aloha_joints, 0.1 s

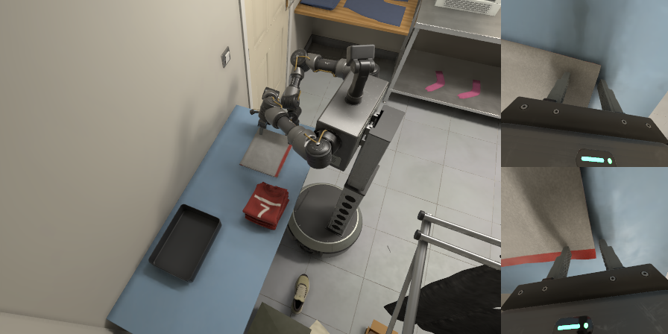R joints 79 10 -121 112 -54 -20 -1, 349 -63 19, -5 13 -99, 14 -98 -14, 53. L joints 79 -22 -126 47 -67 5 -7, 539 -36 20, 9 16 -98, 15 -98 -14, 53. Torso joints 828. Base. Camera -134 973 1573, 33 -41 -85, -84 -54 -6
[1.375, -0.380, -2.195, 0.818, -1.165, 0.094, -0.128, 0.48, 1.380, 0.172, -2.112, 1.961, -0.947, -0.352, -0.019, 0.48, 0.828, 0.000, 0.000, 0.000]

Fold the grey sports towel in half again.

[1.372, -0.376, -2.196, 0.820, -1.162, 0.091, -0.129, 0.41, 1.376, 0.169, -2.113, 1.954, -0.946, -0.352, -0.021, 0.42, 0.828, 0.000, 0.000, 0.000]
